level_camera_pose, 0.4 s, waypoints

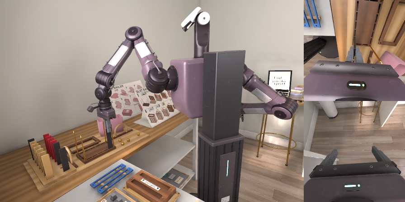R 609 548 1293, 40 73 55, 81 0 -59, 110. L -262 405 895, 0 100 -1, -72 0 69, 5. Base. Camera 542, -2 27 96, 100 6 0
R652637573540573555581500441110 L434601474500600499428500569005 B500500500

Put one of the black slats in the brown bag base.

L435602474500600500428500570015
